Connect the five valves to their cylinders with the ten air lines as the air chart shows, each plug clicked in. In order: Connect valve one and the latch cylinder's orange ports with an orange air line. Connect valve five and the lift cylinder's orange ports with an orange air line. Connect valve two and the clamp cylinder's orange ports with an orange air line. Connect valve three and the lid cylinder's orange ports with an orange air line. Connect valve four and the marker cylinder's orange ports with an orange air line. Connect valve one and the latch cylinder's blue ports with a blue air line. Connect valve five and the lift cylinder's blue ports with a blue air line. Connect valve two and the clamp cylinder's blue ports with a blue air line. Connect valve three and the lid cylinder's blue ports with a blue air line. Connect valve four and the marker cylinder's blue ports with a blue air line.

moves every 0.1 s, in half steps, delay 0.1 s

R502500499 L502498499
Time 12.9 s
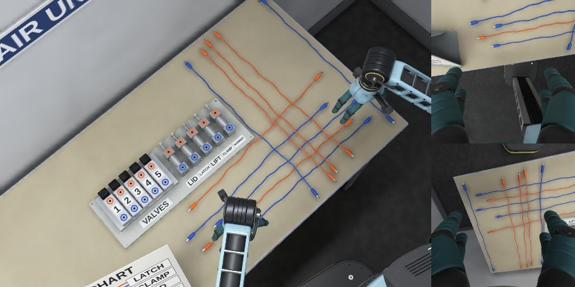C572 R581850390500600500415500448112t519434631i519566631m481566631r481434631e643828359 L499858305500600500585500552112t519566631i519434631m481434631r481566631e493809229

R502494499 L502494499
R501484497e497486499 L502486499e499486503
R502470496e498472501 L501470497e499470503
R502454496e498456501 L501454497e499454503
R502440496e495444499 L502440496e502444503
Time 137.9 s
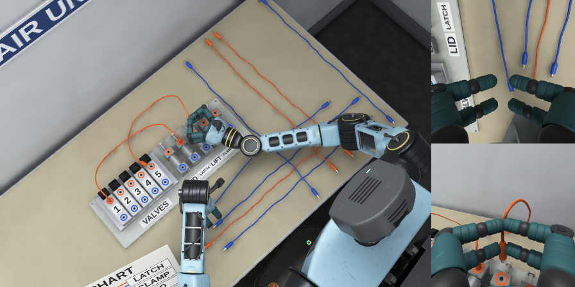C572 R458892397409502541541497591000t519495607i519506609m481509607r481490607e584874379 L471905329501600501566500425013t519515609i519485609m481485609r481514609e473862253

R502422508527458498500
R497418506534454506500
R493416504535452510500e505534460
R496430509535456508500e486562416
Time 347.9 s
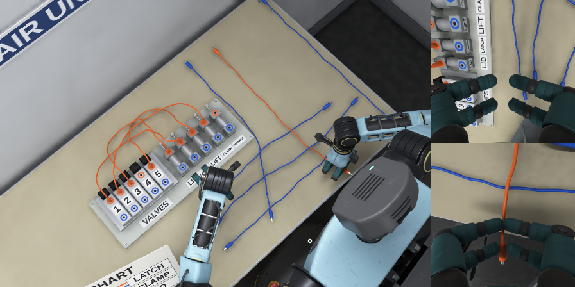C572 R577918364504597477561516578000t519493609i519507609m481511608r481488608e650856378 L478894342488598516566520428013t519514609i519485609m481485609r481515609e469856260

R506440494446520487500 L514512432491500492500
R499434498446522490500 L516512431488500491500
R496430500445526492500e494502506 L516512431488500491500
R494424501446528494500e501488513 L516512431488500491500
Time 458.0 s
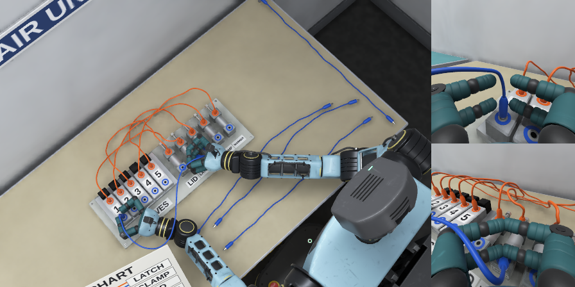C572 R457908376409529530532501595000t519497608i519506609m481505605r481495604e584884355 L405907327404493527527498596015t519516609i519484609m481484609r481516609e504884258

L501498502494500485500
L498496501491500475500
L497494502488500470500e533510518
L498492501487500469500
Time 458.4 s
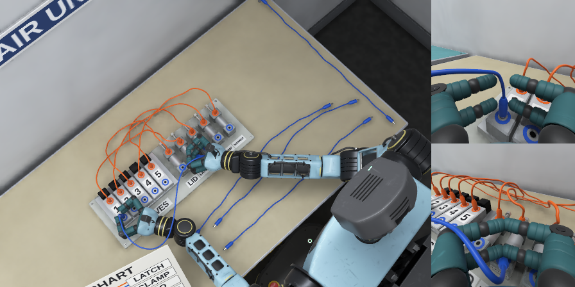C572 R457908376409529530532501595000t519497608i519506609m481505605r481495604e584884355 L404907327404503527527498596014t519515609i519485609m481485609r481515609e507885258

L499492503491502475500
L501494502494502485500
hold
hold
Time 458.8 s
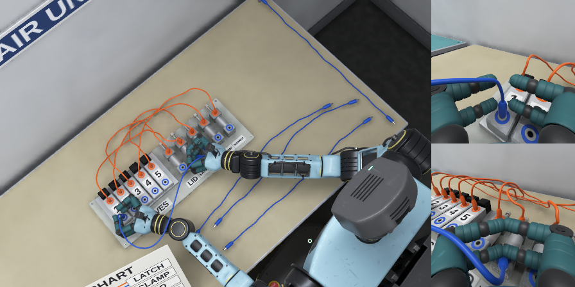C572 R457908376409529530532501595000t519497608i519506609m481505605r481495604e584884355 L404907328405517527527500596014t519515609i519485609m481485609r481515609e511886261

hold
hold
hold
hold
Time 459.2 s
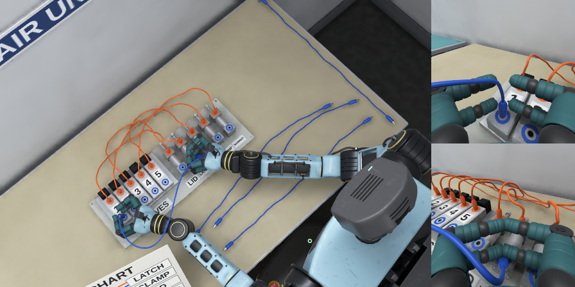C572 R457908376409529530532501595000t519497608i519506609m481505605r481495604e584884355 L404907328405517527528500596014t519515609i519485609m481485609r481515609e512886261

hold
hold
hold
hold
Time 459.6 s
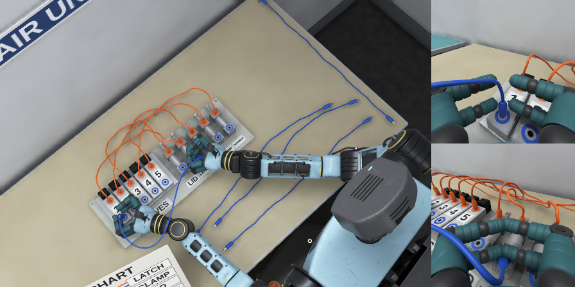C572 R457908376409529530532501595000t519497608i519506609m481505605r481495604e584884355 L404907328405517527527500596014t519515609i519485609m481485609r481515609e512886261

hold
hold
hold
hold
hold
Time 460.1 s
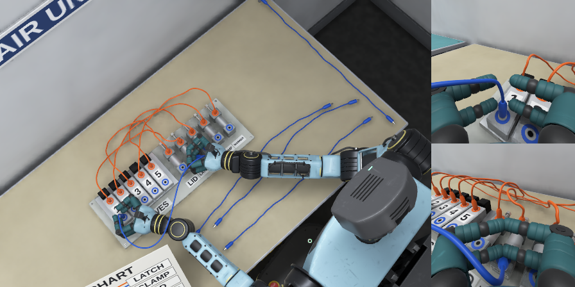C572 R457908376409529530532501595000t519497608i519506609m481505605r481495604e584884355 L404907328405517527527500596014t519515609i519485609m481485609r481515609e512886261

hold
hold
hold
hold
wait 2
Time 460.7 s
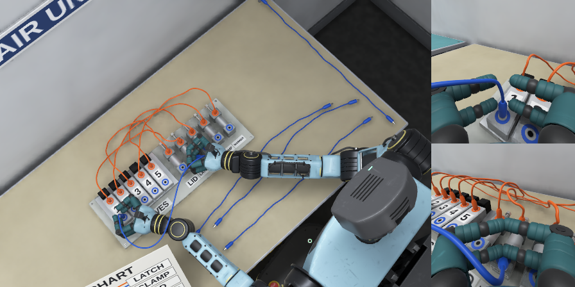C572 R457908376409529530532501595000t519497608i519506609m481505605r481495604e584884355 L404907328405517527527500596014t519515609i519485609m481485609r481515609e512886261

hold
hold
hold
hold
hold
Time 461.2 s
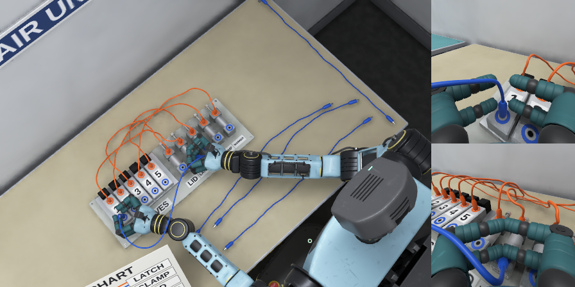C572 R457908376409529530532501595000t519497608i519506609m481505605r481495604e584884355 L404907328405517527527500596014t519515609i519485609m481485609r481515609e512886261

Lt500495500i500505500m500505500r500495500
L503496498
Lt500495500i500505500m500505500r500495500
L504496500t500495500i500505500m500500499r500500499
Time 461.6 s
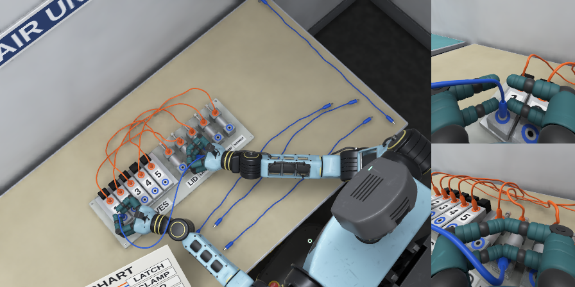C572 R457908376409529530532501595000t519497608i519506609m481505605r481495604e584884355 L404907328405517527527500596007t519512609i519488609m481487610r481512609e512886261

Lt500495500i500505500r500500499
Lt500495500i500505500
L503498498t500495500i500505500
L503500498t500494499i500506499
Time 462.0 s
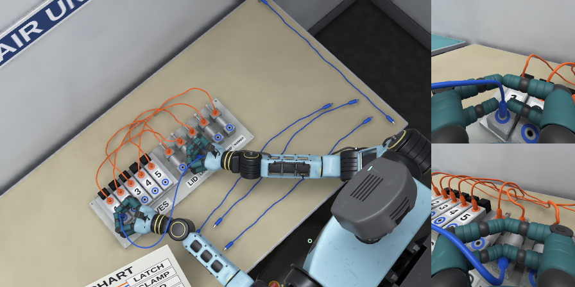C572 R457908376409529530532501595000t519497608i519506609m481505605r481495604e584884355 L404906328405517527527500596000t519506610i519493610m481487609r481513610e512886261

L502504499i500506499
L500506500t500497497i500504496m500503498r500497498
L498512501t500494493i500511490m500509494r500491494
L500516500t500489489i500517483m500516488r500484488
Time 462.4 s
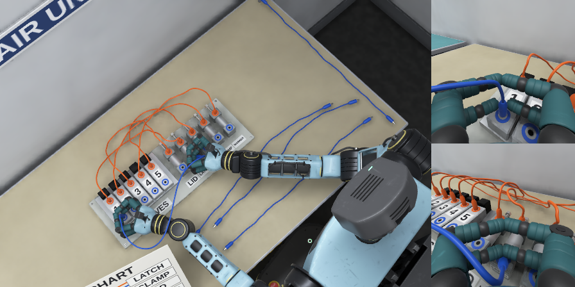C572 R457908376409529530532501595000t519497608i519506609m481505605r481495604e584884355 L404907328405517527527500596000t519505611i519493611m481488609r481512609e512886261

L500518500t500492492i500513488m500511492r500488492
L500518500t500496496i500507493m500506496r500494496
L500518500t500500499i500502498m500501500r500499500
Lt500500499i500501498m500501500
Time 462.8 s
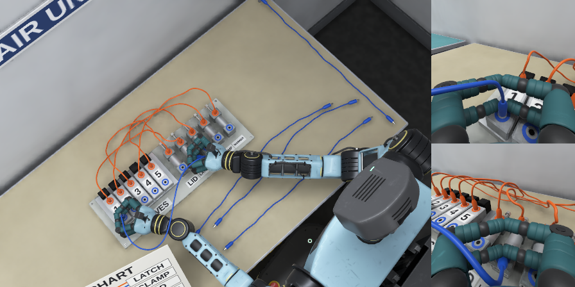C572 R458908376409529530532501595000t519497608i519506609m481505605r481495604e584884355 L404909328405517527527500596000t519505609i519494609m481489608r481510608e511886262

L503502498t500500499i500501498r500499499
L507494496m500501499r500499499
hold
hold
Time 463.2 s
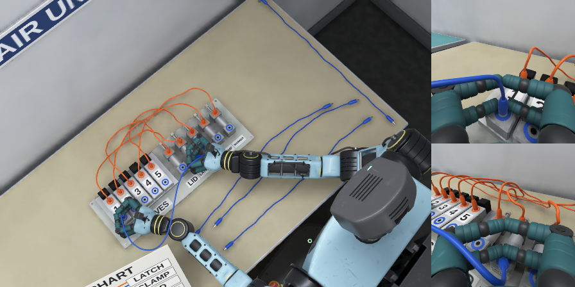C572 R457908376409529530532501595000t519497608i519506609m481505605r481495604e584884355 L403910328405517527527500596000t519506609i519493609m481488609r481511609e511886261

L504494500
Lt500500499
hold
hold
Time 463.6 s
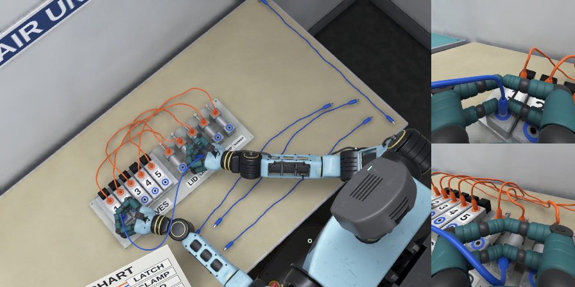C572 R457908376409529530532501595000t519497608i519506609m481505605r481495604e584884355 L404910328405517527527500596000t519506608i519493609m481488609r481512609e511886261

Li500501499
hold
Rt500508493i500485486m500493494r500507494
Rt500496498i500498495m500503500r500497500 Lt500499500
Rt500488501i500510499m500511504r500489504
Rt500488501i500512500m500512504r500488504 Li500502499
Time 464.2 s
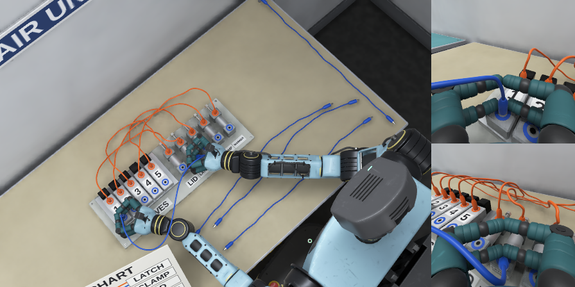C572 R457908376409529530532501595000t519495608i519506609m481506605r481494605e584884355 L404910328405517527527500596000t519506608i519493609m481488609r481512609e511886261

Rt500490502r500491504
Lt500499499
Ri500502501
hold
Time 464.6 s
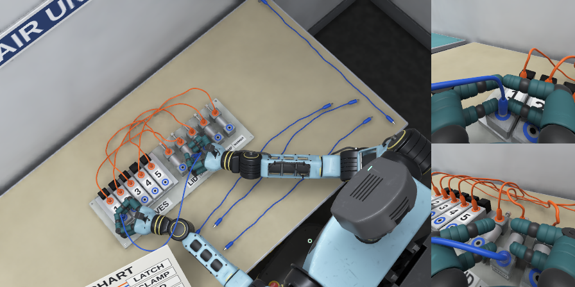C572 R457908376409529530532501595018t519483609i519517609m481517609r481483609e584884355 L404910328405517527527500596000t519506609i519493609m481488609r481512609e511886261

hold
hold
R504498500
R506498499
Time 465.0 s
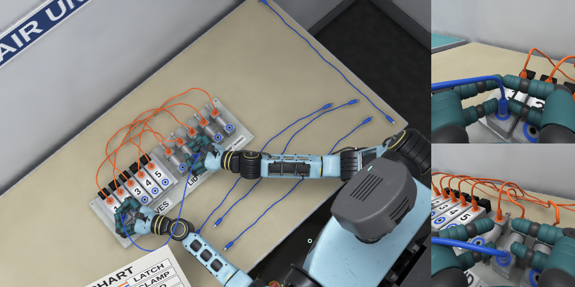C572 R457908376409529530532501595019t519482609i519518609m481517609r481483609e584884355 L404910328405517527527500596000t519506608i519493609m481488609r481512609e511886261

R511498496
R516500495
R519500494
R524502493
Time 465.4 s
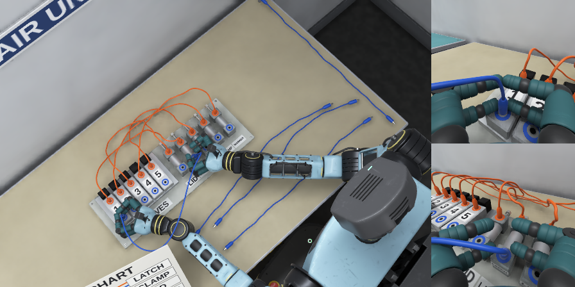C572 R459908376409529530532501595019t519482609i519518609m481517609r481483609e585885355 L404910328405517527527500596000t519506608i519493609m481488609r481512609e511886261

R521502493
R516500495
R510500497
hold
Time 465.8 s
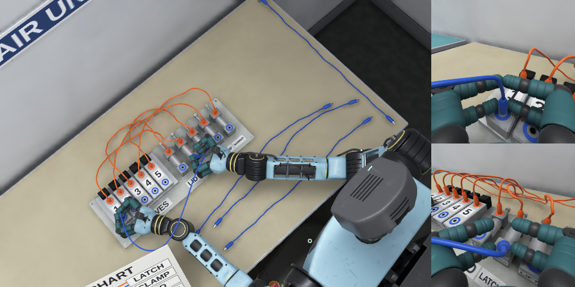C572 R462908375409529530532501595019t519482609i519518609m481517609r481483609e588886354 L404910328405517527527500596000t519506608i519493609m481488609r481512609e511886261

hold
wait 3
R504498500
hold
hold
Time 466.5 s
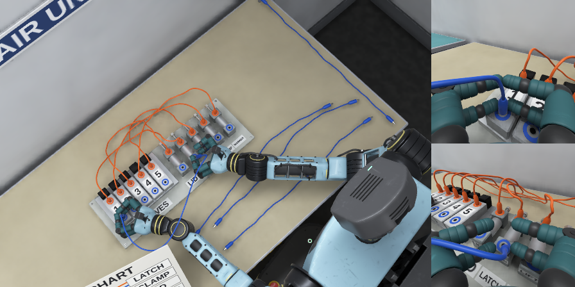C572 R462909375409529530532501595019t519482609i519518609m481517609r481483609e588886354 L404910328405517527527500596000t519506608i519493609m481488609r481512609e511886261

hold
R507494500t500505500i500495500m500495500r500505500
R510492501
R510492501t500505500i500495500m500495500r500505500
Rt500505500i500495500m500495500r500505500
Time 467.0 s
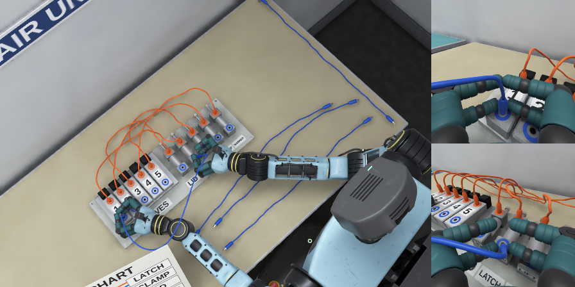C572 R463908375409529530532501595013t519486609i519515609m481514609r481486609e589886354 L404910328405517527527500596000t519506608i519493609m481488609r481512609e511886261

Rt500505500i500495500m500500501r500501500
Rt500505500i500495500m500501500
Rt500505500i500495500r500499499
Rt500505500i500495500m500500499r500500499
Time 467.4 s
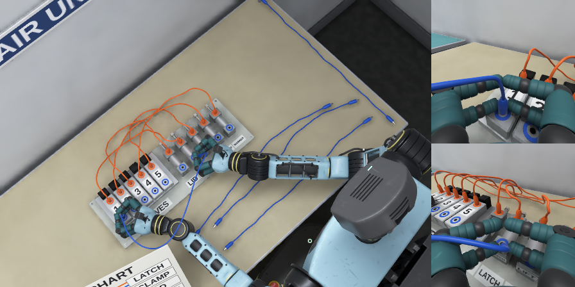C572 R463908375409529530532501595000t519492609i519508609m481514610r481487610e590886355 L404910328405517527527500596000t519506608i519493609m481488609r481512609e511886261

Rt500505500i500495500
Rt500505500i500494500
Rt500505499i500493499
Rt500503498i500496497m500497499r500502499
Rt500505495i500493493m500494497r500506497
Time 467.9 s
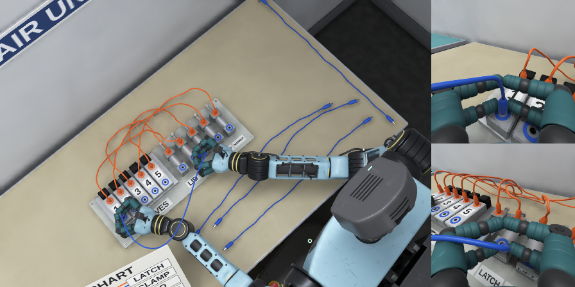C572 R463908375409529530532501595000t519495612i519507612m481514609r481487609e590886355 L404910328405517527527500596000t519506608i519493609m481488609r481512609e511886261

Rt500507494i500490491m500491495r500509495
Rt500507493i500489490m500491494
Rt500507494i500489491r500508495
R502498499502500499500
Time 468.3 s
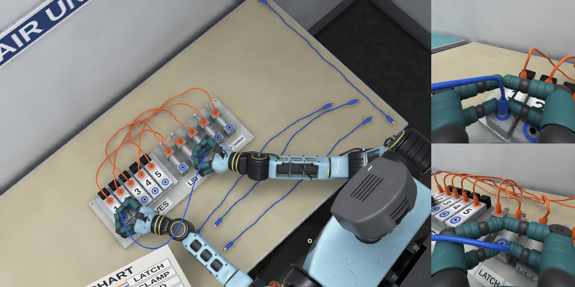C572 R463908375409529530532501595000t519496610i519506611m481512609r481489609e590886355 L404910328405517527527500596000t519506608i519493609m481488609r481512609e511886261

R502496499500500496500
R498496501499500491500
R497494502498500485500
R494494501497500479500
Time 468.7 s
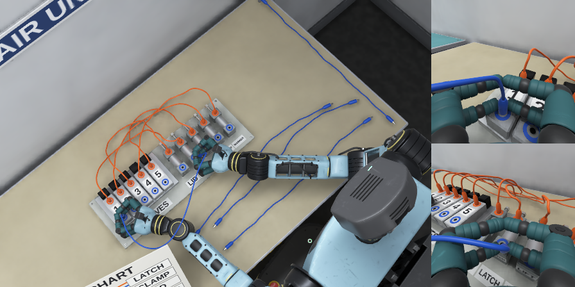C572 R463907375410531530532500595000t519496610i519506611m481512609r481489609e589886356 L404910328405517527527500596000t519506608i519493609m481488609r481512609e511886261

R489494502496500472500
R487496501495498471500e460476544
R487498501495498468500
R487500501494498466500
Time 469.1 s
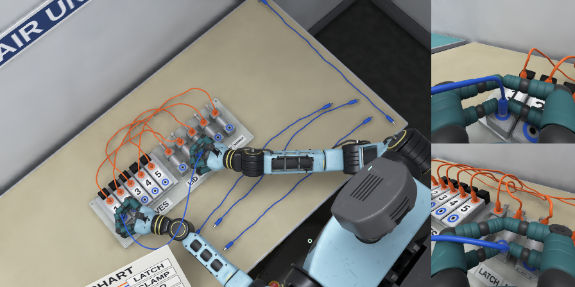C572 R461907375415543530532498595000t519496610i519506611m481512609r481489609e585883361 L404910328405517527527500596000t519506608i519493609m481488609r481512609e511886261

R487502501494498466500
R488502500494500469500
R491502501495500471500
R494502501496500477500
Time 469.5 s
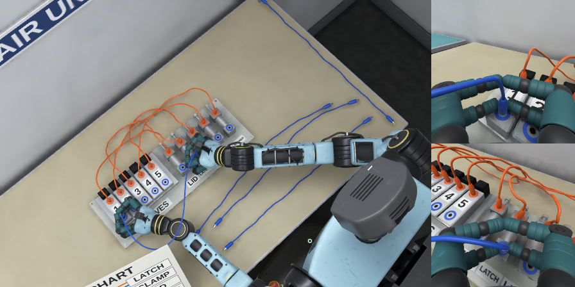C572 R459908376424559528530495595000t519496610i519506611m481512609r481489609e577879365 L404910328405517527527500596000t519506608i519493609m481488609r481512609e511886261

R496500500497498483500
R498500501498500489500
R502500499499500494500
hold
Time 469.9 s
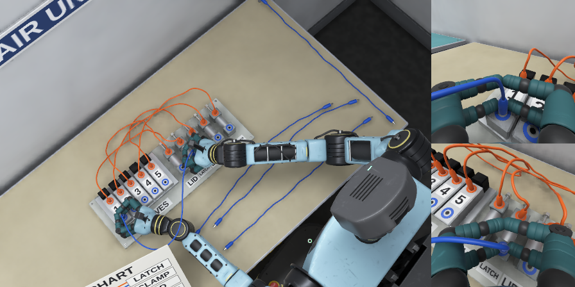C572 R457909376431567526529493595000t519496610i519506611m481512609r481489609e572877366 L404910328405517527527500596000t519506608i519493609m481488609r481512609e511886261

hold
R503498501
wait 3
R503500501
R503502501
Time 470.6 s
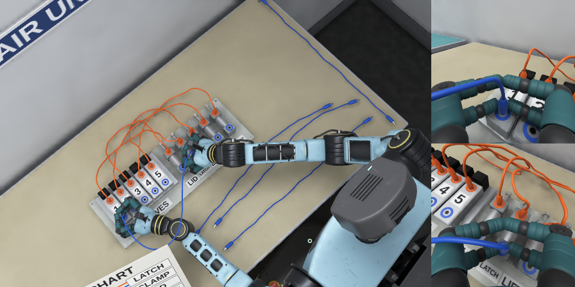C572 R457909376432568526529493595000t519496610i519506611m481512609r481489609e572876366 L404910328405517527527500596000t519506608i519493609m481488609r481512609e511886261

R502506499
R502508499
R502508499
R503508501
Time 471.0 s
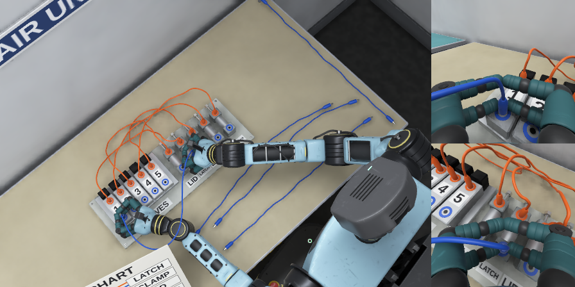C572 R457910376432568526529493595000t519496610i519506611m481512609r481489609e572876365 L404910328405517527527500596000t519506608i519493609m481488609r481512609e511886261

R503508501
R503508501
hold
hold
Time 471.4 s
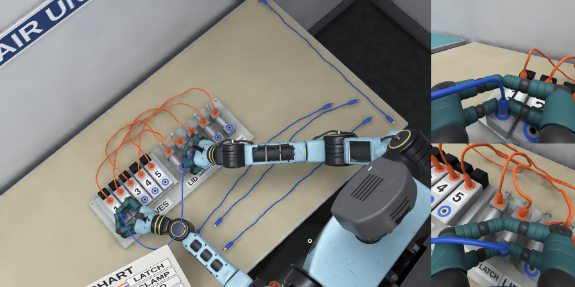C572 R457911376432568526529493595000t519496610i519506611m481511608r481489608e571876365 L404910328405517527527500596000t519506608i519493609m481488609r481512609e511886261

Rm500492495
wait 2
Rt500505496i500491493m500493496r500507496
R504502500t500498498i500498496m500497498r500502498
Rt500491499i500506498m500502500r500497500
Rt500489500i500509499m500504501r500495501
Rt500492500
